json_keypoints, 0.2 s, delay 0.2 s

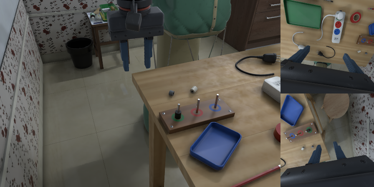R 711 -442 165, -1 -1 -100, 0 -100 1, 40. L 704 45 253, 0 0 -100, 0 -100 0, 110. Camera 1182 -533 445, -78 16 -61, 22 97 -3
{"right": {"points": [712.2, -441.5, 285.3, 711.3, -412.2, 165.1, 711.4, -472.1, 165.4]}, "left": {"points": [704.6, 44.9, 373.2, 704.5, -19.7, 253.0, 704.3, 110.3, 253.4]}}

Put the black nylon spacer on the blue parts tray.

{"right": {"points": [754.8, -363.2, 239.1, 754.6, -333.2, 119.1, 754.6, -393.1, 119.1]}, "left": {"points": [704.7, 45.6, 373.0, 704.7, -19.3, 252.9, 704.5, 110.7, 253.1]}}
